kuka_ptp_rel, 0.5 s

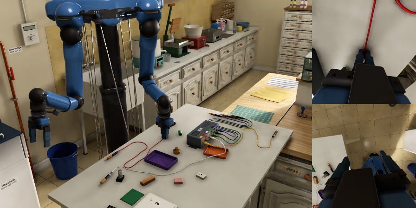R joints 34 4 120 0 -111 16, 406 -438 182, 18 -12 -98, -76 -64 -6, 94. L joints 3 -24 115 0 -91 -57, 283 226 12, 0 0 -100, -81 -59 0, 11. Torso joints 808. Base. Camera 1769 -247 918, -88 25 -41, 29 96 -3

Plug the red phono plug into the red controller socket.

L: PTP_REL {A1 -4.50, A2 1.08, A3 10.54, A4 0.04, A5 -9.33, A6 6.23}
L: GRIP(0.0)
